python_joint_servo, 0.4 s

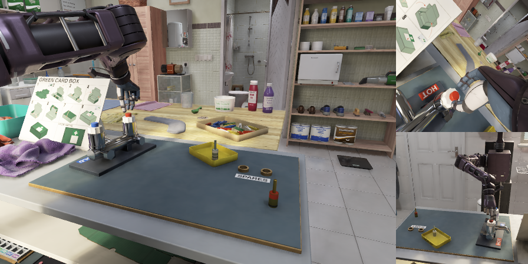R joints 102 20 -112 73 77 -51 53, 648 -36 975, 0 0 -100, 98 17 0, 31, tips 12 17 105, 20 61 106, 6 62 106, -8 33 56, -18 33 50. Torso joints 639. Base. Camera -88 -573 1155, 90 32 -30, 34 -94 -1
arm.servo_j([1.785, 0.344, -1.948, 1.277, 1.344, -0.885, 0.925])
arm.gripper.move(0.031)
arm.move_thumb(0.012, 0.017, 0.105)
arm.move_index(0.020, 0.061, 0.106)
arm.move_middle(0.006, 0.062, 0.106)
arm.move_ring(-0.008, 0.033, 0.056)
arm.move_little(-0.018, 0.033, 0.050)
torso.move(0.639)
base.move(0.000, 0.000, 0.000)

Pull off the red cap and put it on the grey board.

arm.servo_j([1.779, 0.344, -1.948, 1.267, 1.341, -0.879, 0.918])
arm.gripper.move(0.032)
arm.move_thumb(0.013, 0.017, 0.105)
